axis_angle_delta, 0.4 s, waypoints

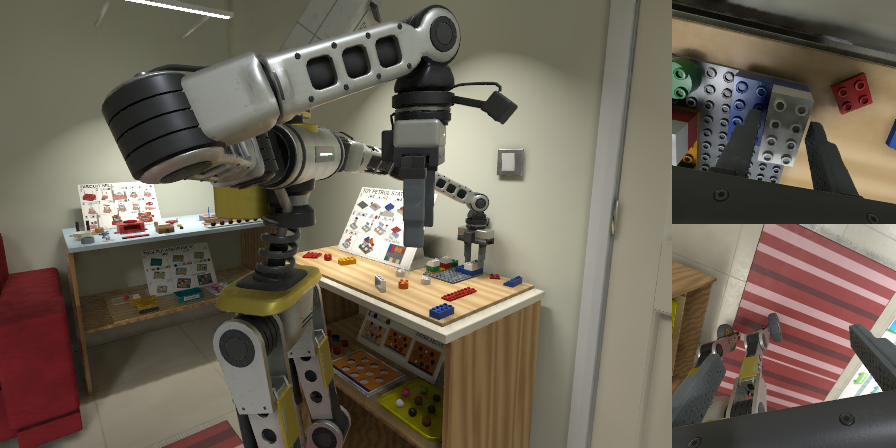R 349 -331 350, 0 0 -100, 0 -100 0, 110. L 433 575 57, 0 0 -100, 81 -59 0, 40. Base. Camera 402 -811 442, -31 93 -18, 95 31 -2

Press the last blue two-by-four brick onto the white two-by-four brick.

right position: 0.0 0.0 0.0
left position: -0.3 -1.8 3.0
base: 0.0 0.0 0.0
